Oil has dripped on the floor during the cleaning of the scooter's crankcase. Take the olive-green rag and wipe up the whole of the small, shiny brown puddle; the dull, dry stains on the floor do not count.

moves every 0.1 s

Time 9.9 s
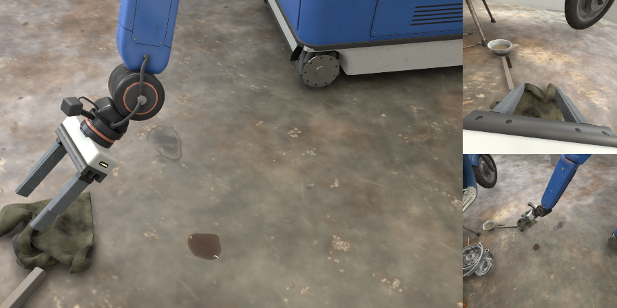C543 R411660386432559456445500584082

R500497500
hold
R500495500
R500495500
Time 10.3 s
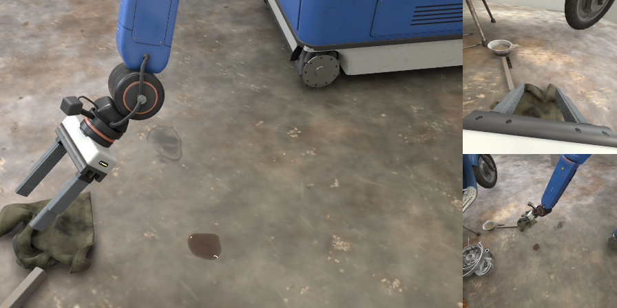C543 R411659386432559456445500584082

hold
hold
R499501500
R496510499500500499500
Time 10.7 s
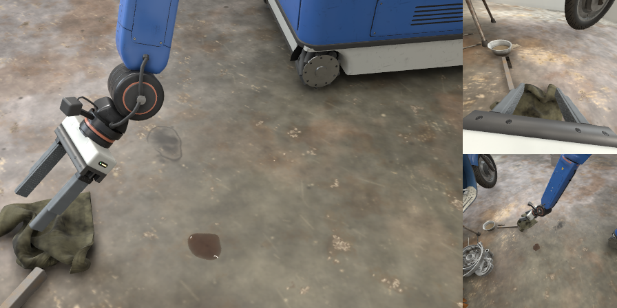C543 R410660385432559456445500584082

R493519499
R490525499
R491524499
R493520499
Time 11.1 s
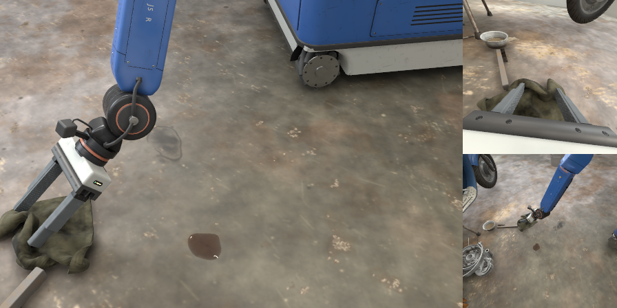C543 R406672385433560456445500584082

R496514499
R498510499
R500508500
R500506501
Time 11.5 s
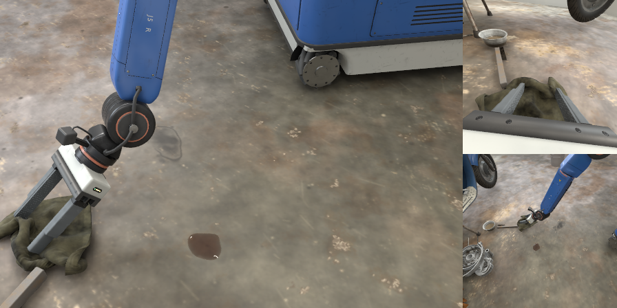C543 R406674384433559455445502584082

hold
R499504501
hold
R500502501
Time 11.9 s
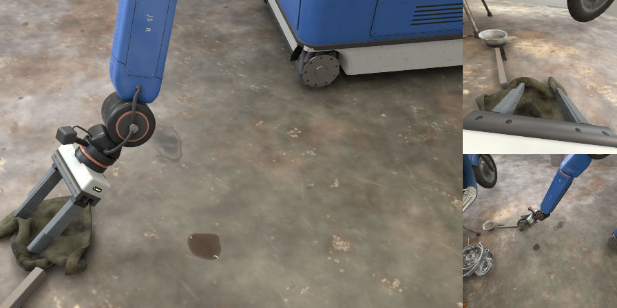C543 R406674384433559455445502584082

R500501501502501500490
R500501501502501500490
R500500501502500500490
hold
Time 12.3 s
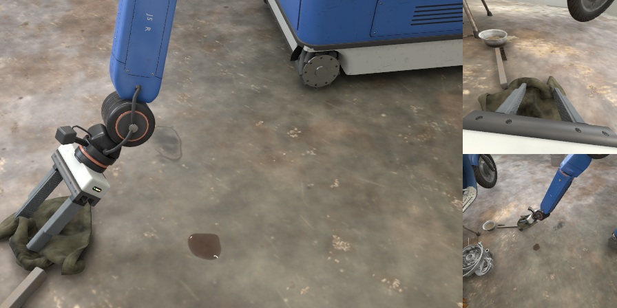C543 R406674384433559455445502584073

R499500501502500501490
R499500501501500501490
R500500502501501500490
R500500502502501500490
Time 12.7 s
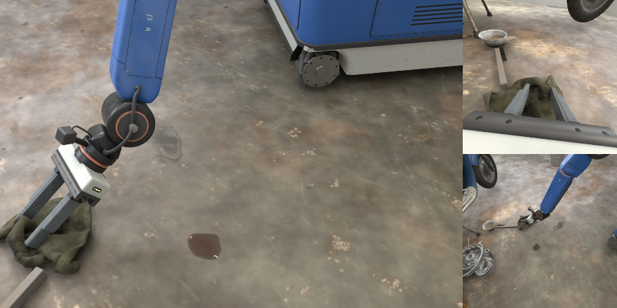C543 R406674384433559455445502584054

R500501501502500500490
R500500502501500500490
R500500502501500500490
R500501502501500500490
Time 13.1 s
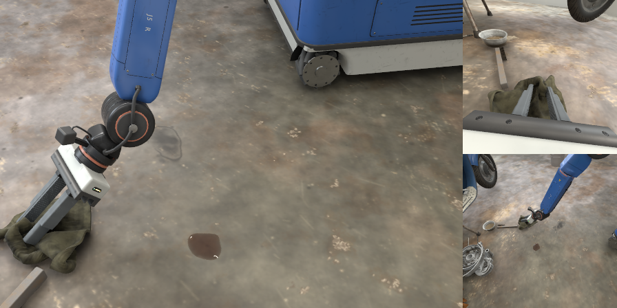C543 R406674384433559455445501584035

R500500502501501500490
R500500502501501500490
R500501501501500500490
R500500502501500500490
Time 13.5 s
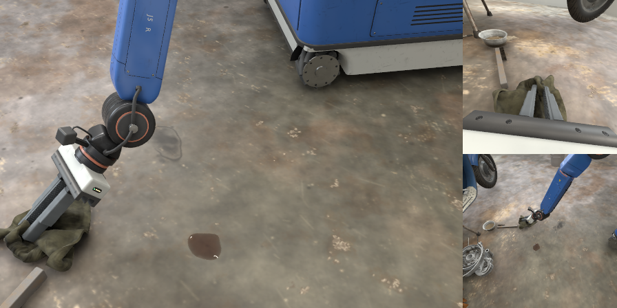C543 R406674384433559455445501584018

R499500502501500500491
R499501501501500500491
R500500501501500500493
R500500501501501500493
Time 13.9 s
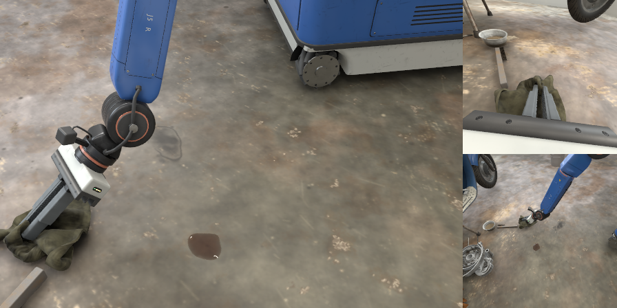C543 R406674384433559455445501584012

R500500501501501500494
R500500501501500500494
R500500501501500500494
hold
